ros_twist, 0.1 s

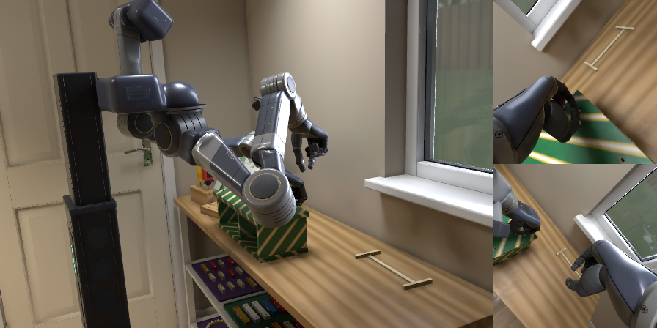R 403 -261 1092, 0 0 -100, 97 26 0, 7, tips 15 31 125, 15 62 125, 6 44 74, -10 40 66, -21 39 60. L 476 -72 915, 0 -1 -100, -91 41 0, 0, tips 18 -37 105, 19 -53 107, 6 -44 64, -10 -42 57, -22 -41 52. Base. Camera -253 -1188 1330, 45 87 -20, 88 -47 -6

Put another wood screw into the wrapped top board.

right_twist: {linear: {x: 0.000, y: 0.000, z: 0.000}, angular: {x: 0.00, y: 0.00, z: 0.00}}
right_gripper: {position: 0.007}
right_thumb: {thumb_x: 0.000, thumb_y: 0.000, thumb_z: 0.000}
right_index: {index_x: 0.000, index_y: 0.000, index_z: 0.000}
right_middle: {middle_x: 0.000, middle_y: 0.000, middle_z: 0.000}
right_ring: {ring_x: 0.000, ring_y: 0.000, ring_z: 0.000}
right_little: {little_x: 0.000, little_y: 0.000, little_z: 0.000}
left_twist: {linear: {x: 0.000, y: 0.000, z: 0.000}, angular: {x: 0.00, y: 0.00, z: 0.00}}
left_gripper: {position: 0.000}
left_thumb: {thumb_x: 0.000, thumb_y: 0.015, thumb_z: 0.005}
left_index: {index_x: 0.000, index_y: -0.010, index_z: 0.000}
left_middle: {middle_x: 0.000, middle_y: 0.000, middle_z: 0.000}
left_ring: {ring_x: 0.000, ring_y: 0.000, ring_z: 0.000}
left_little: {little_x: 0.000, little_y: 0.000, little_z: 0.000}
cmd_vel: {linear: {x: 0.000, y: 0.000}, angular: {z: 0.00}}
